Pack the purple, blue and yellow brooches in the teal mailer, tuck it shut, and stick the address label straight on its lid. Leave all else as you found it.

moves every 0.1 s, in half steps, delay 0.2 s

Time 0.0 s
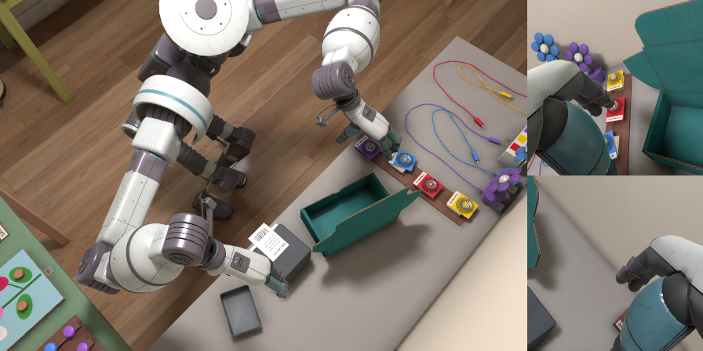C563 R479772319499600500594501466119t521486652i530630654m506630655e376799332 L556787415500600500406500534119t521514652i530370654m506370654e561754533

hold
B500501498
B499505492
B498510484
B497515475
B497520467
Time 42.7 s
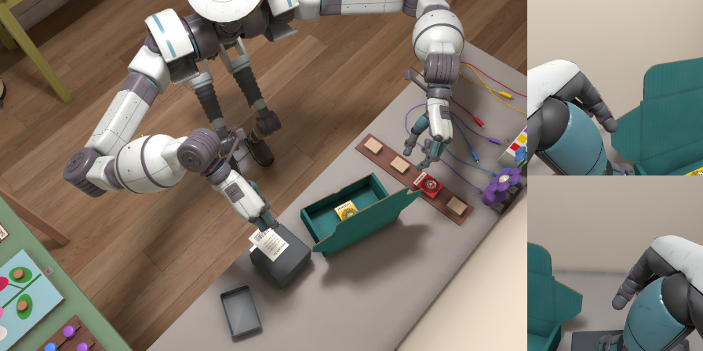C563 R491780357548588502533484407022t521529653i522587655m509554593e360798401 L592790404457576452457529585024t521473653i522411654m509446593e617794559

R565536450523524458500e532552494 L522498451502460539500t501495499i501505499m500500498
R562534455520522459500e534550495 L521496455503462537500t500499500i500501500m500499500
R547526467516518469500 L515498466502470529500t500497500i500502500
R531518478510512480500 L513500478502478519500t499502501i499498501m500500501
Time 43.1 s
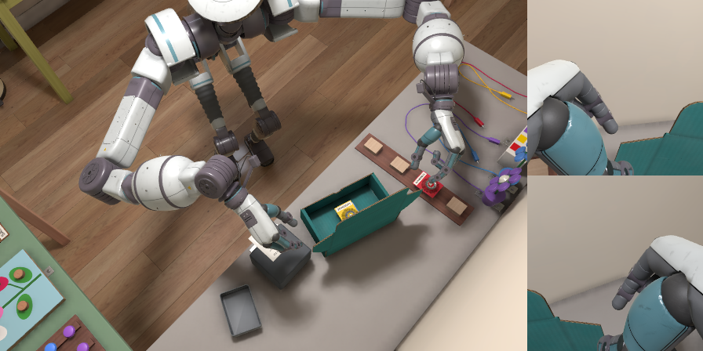C563 R506786347572569505513494401022t521529653i522587655m509554593e367808399 L597790393451564441429510570020t522471652i523414654m509446592e616794551

R514504491504506489500 L504498489t500499500i500501500
L500498498500496502500t500501500i500499500
hold
R500502500
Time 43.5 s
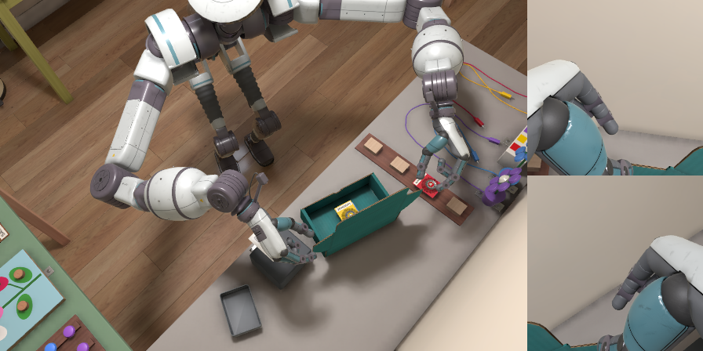C563 R513789343581559504506500400022t521529653i522587655m509554593e370813399 L599789388451559435420500560021t521471653i522414655m509446593e616795548

hold
hold
hold
R500500498
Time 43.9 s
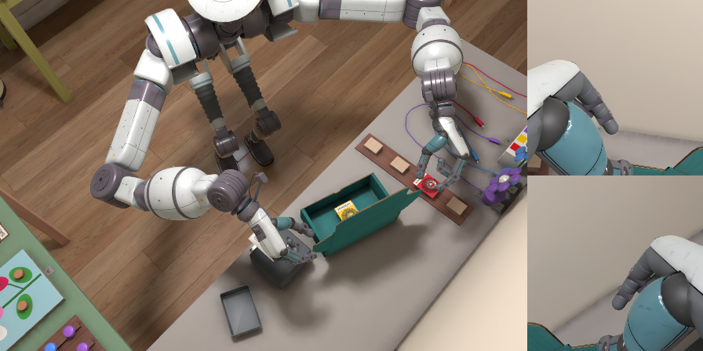C563 R513789343581559504505500400022t521529653i522587655m509554593e370813399 L599789389451559435420500560021t521471653i523413654m509446593e616795548

hold
hold
hold
R507514505t500504500i500497500 L491508494t500497500i500502500
R516526511t500505500i500495500 L480516490t500496500i500504500
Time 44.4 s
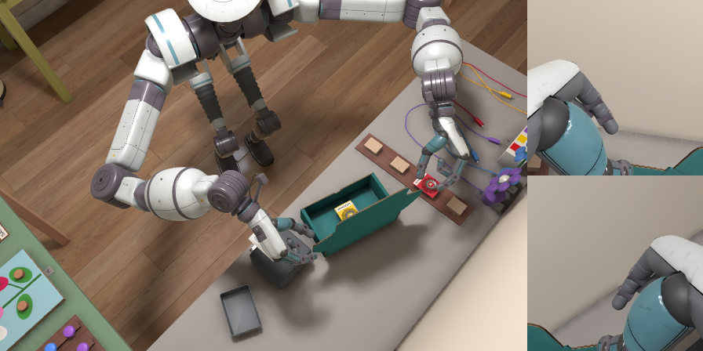C563 R513789343581559504505500400022t521529653i522587655m509554593e370813399 L599789389451559435420500560021t521471653i523413654m509446593e616795548

R527538516t500505500 L469528484t500496500e498504487
R533538517t500504500i501495500 L465530481t500496500i500504500e497504483
R535534517t500504500i501495500 L467530481i501504500e497506483
R529524516i501495500 L472522486t500497500
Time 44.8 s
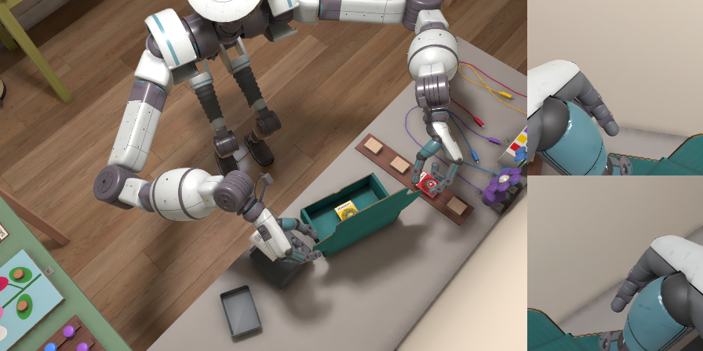C563 R517796346581559504505500400014t521534653i523582655m509554593e373816399 L593794386451559435420500560015t522467653i523417655m509446592e616796546

R516514509t500503500i500495500 L485514493t500497500i501504500
Rt500504500i500496500 Lt500497500i500504500
Ri500496500 L500500500t500497500
Rt500504500i501495500 Lt500497500i500504500
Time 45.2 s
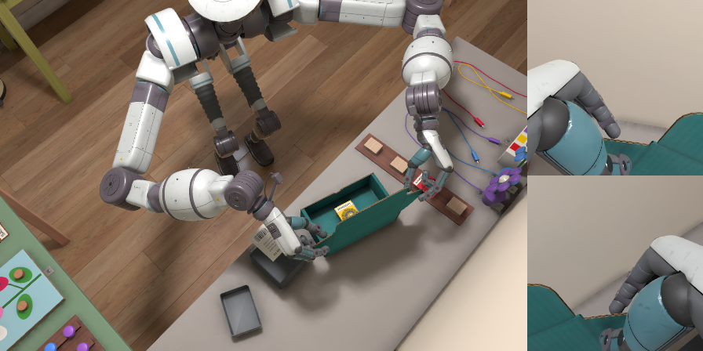C563 R521799348581559504505500400007t522538653i524576655m509554593e375818399 L590797384451559435420500560010t522464653i524421655m509446592e615797544

Rt500504500i501495500 Lt499497500i500504500
Rt500504500i501495500 Lt499497500i500504500
Rt499504500i500495500 Lt500496500i501504500
Rt499504500i500495500 Lt500496500i500504500
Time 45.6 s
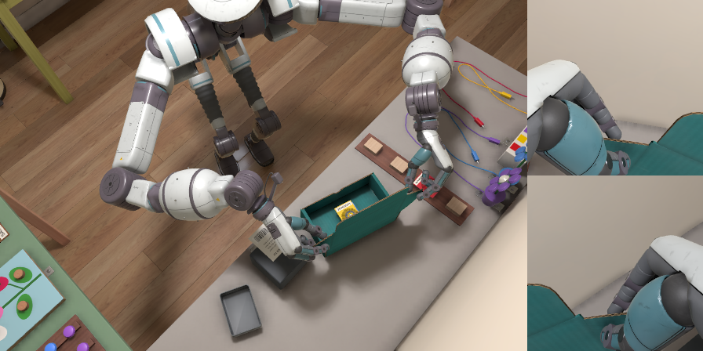C563 R521799348581559504505500400000t522542653i525571655m509554593e375818399 L590797384451559435420500560004t521460653i524426655m509446592e615797544

Rt499504500i500495500 Lt500496500i500504500
Rt500505500 Lt500496500i500504500
Rt501504499i501496499m500500499 Lt500496500i501504500
Rt501508497i501491496m500500496 Lt500496500i501505500
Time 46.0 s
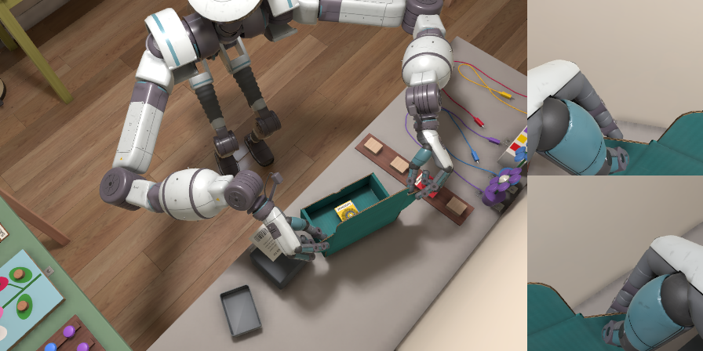C563 R521799348581559504505500400000t521545654i525567656m509554593e375818399 L590797384451559435420500560000t521456653i524430655m509446592e615797544

Rt501512495i502488495 Lt500496500i500502500
R500500502500504500500m500500496 L500500502500498500500t500498499i500503499
R498500510500512500500t501512496m500500496 L495502507500488500500t501494498i501507497m500500497
R496500520500524500500m500500496 L487502514500478500500t501490496i502511495m500501496
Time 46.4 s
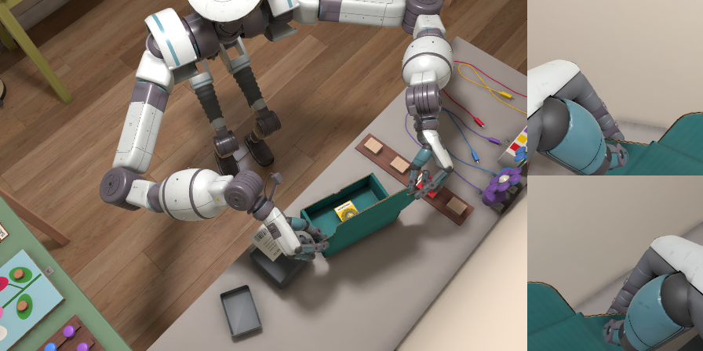C563 R521799348581559504505500400000t521546653i525565655m509554589e375818399 L590797384452559435420500560000t522454654i525432655m509446592e615797544

R496502528500534500500m500500496 L478500520502466500500t501489496i502510496
R501500535500542500500e536500491 L469500520502458500500i502510497m500500496
R511502539500548502500t502510497i502488496m500500496e560494486 L462500515500452498500i502511497m500500496
R518500542500550502500e583492484 L456500507500452498500t502492498m500500496e487492434
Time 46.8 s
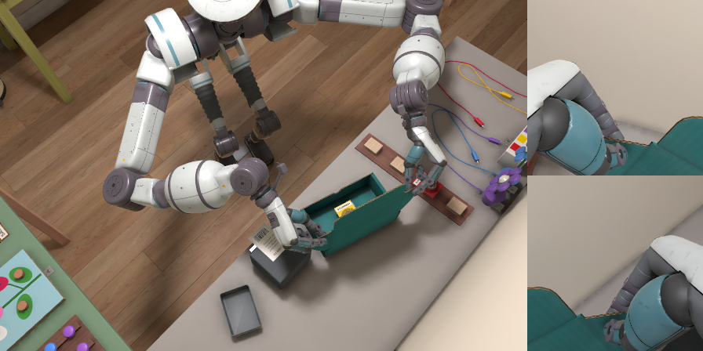C563 R520799352580558486483500402000t520548652i525566655m509554585e379819398 L587797387467559426409499541000t521451652i525432655m509447588e615797543

R524502542500548500500m500500496e596494487 L451502502500454500500i502514495m500500496e481490421
R528504542500544500500t504506499m500501497e598496489 L449504500500458500500t504497500i502514495m500500496e477492412
R527508540498538498500t503507498e593498494 L449506500498462500500e476496416
R521512539498530498500e574500498 L456510505496468499500m500499497
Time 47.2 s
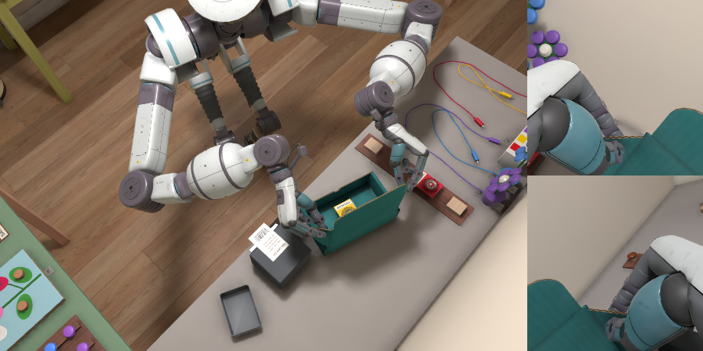C563 R522799358571558460451500413000t521550652i524569656m509555580e395818396 L580797389493558419400500509000t521449652i525430656m509446583e612796530

R510518541498518498500 L462516515496482499500
R502526543496506497500t499510497m500500499 L467524524494494499500t501492497m500499498
R493536545495500495500 L469534533494500501500
R489548547495498493500e478536508 L471546535492502500500t501490497i502515495m500499498
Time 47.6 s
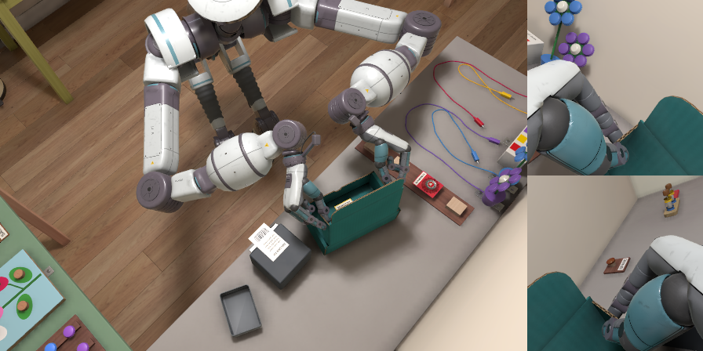C563 R522801365565554447438499422000t522547653i524570656m509555579e404820396 L574799393507554416400500492000t522453653i525430656m509445580e610797522

R489560545495498493500t501511497e474540509 L473556535492504500500e507528528
R492566539497496493500e473542513 L475562532492504500500e507530528
R494568529497496493500e473544515 L481564525492504500500e505532525
R496566520497496493500e473540513 L486560518492504500500e501532525
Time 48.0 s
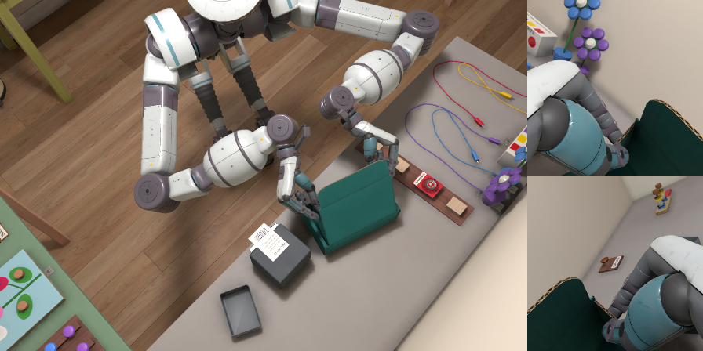C563 R518809374568547444437499422000t521547653i524570656m509555579e398827398 L570807401507548412400501492000t522454653i525431655m509444578e612803528

R498558512499496496500e477534512 L492554511494502501500e502528519
R498546508498496498500e482524511 L495542507496502501500e501520515
R501534504 L493528503
R504522501502498500500 L494516499
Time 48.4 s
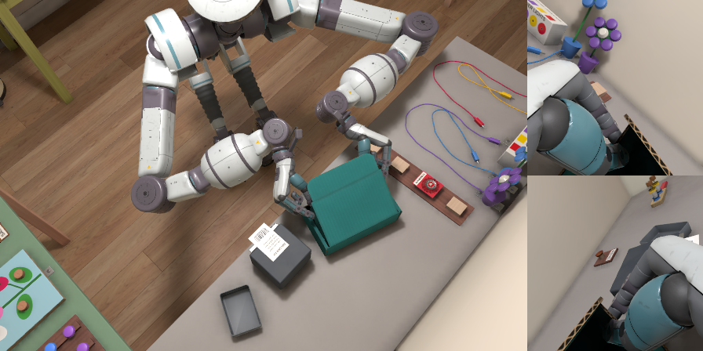C563 R516819378571542443437499422000t520546654i525568656m509555579e393834400 L568817405508542410400501492000t522455654i525432655m509444578e612809532

R507504497504498503500t503512496i502487496 L497498495
R509488494505498505500 L498484491504504501500
R510476490507498505500 L501470486508502502500
R513470486507496507500e514474491 L502464482510502502500
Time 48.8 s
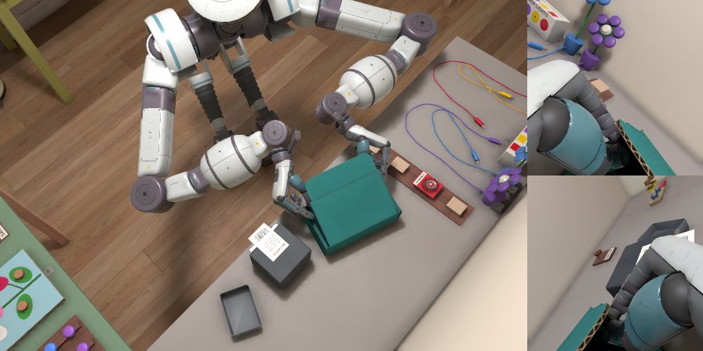C563 R516819378570542443437499422000t520546654i525568656m509555579e394834400 L568817405507542410400500492000t522454654i525431655m509444578e612809533

R513470484507496507500e515470489 L502464482508502502500
R511474488e512476492 L501472484506504501500
R507486495504498503500 L500486490
hold
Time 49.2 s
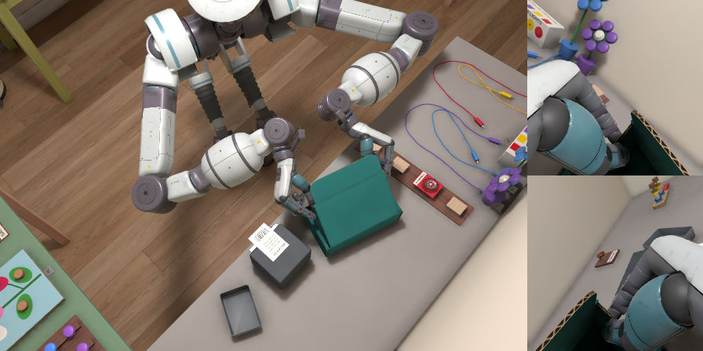C563 R517813375569547445438499422000t522547653i524569656m509555579e396829399 L570811402507547412400500492000t523454653i524431656m509444578e612805530

Lt499489496
hold
Rt501508498i502490497 L496498497t499493498i502510497
R505498497t500502499i500497499 L499496496t500498499i501503499
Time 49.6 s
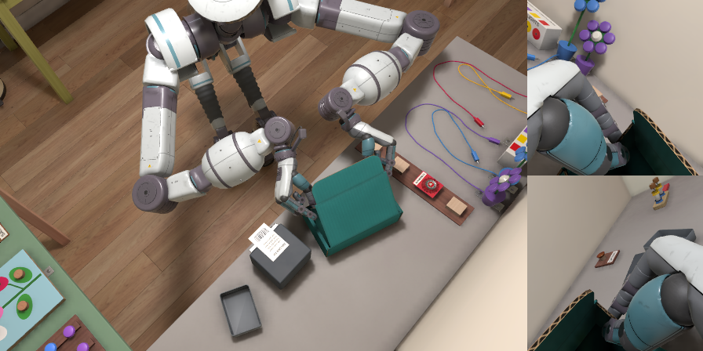C563 R517812375569548445438499422000t522547653i524569656m509555579e397829399 L570810402506547412400500493000t523453653i524430656m509444578e612805530

R505494495t500499500i500501500 L501494496502502498500t500501500i500500499
R503494496 L501494496t500501500i500500499
R498496500502498502500t500499500 L500496498t500502500i500500499
R493498507t500498500i500500499 L500498500
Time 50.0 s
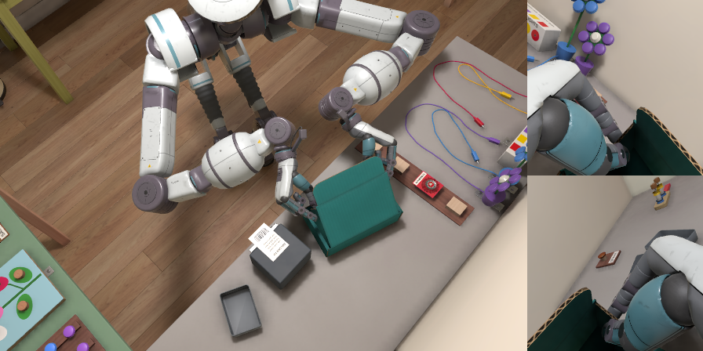C563 R518811374569548445438499422000t522546653i524571656m509555579e397828398 L570809402506548413400500493000t523454653i524428655m509444578e612804530

R486496518t500496500i500502499 L497498505t500504500i500498500
R477494534t500493500i499508498m500500502e488496500 L493496513t499507500i499494500m500500502e503492507
R470492539499496504500t500491500i499511498m500499509e478490498 L492496521t499509500i499490499m500501509
R460492527497488514500t500489500i499512499m500500507e451480498 L491494527t499511500i499489499m500501507
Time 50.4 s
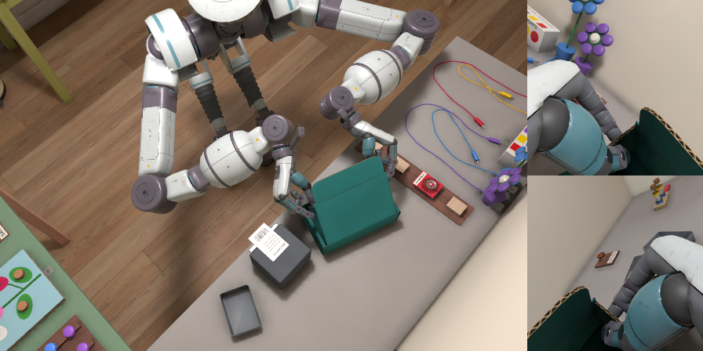C563 R515811378569549446439499421002t522542653i524574655m509555579e395828398 L570809403506548413400500493003t523458653i524426655m509444578e612804531

R452496505495478525500t500488500i499510500m500500504e420470502 L486494530m500501510
R446496483493466537500t500488500i499509501m500498505e391456507 L484492529502500498500t499504500i499497500
R443500470493460544500t500488500i499509500m500499506e377448514 L482492529503504495500m500500506
R444500466493458547500t500488500i499510500m500500506e380444519 L481490525506506489500
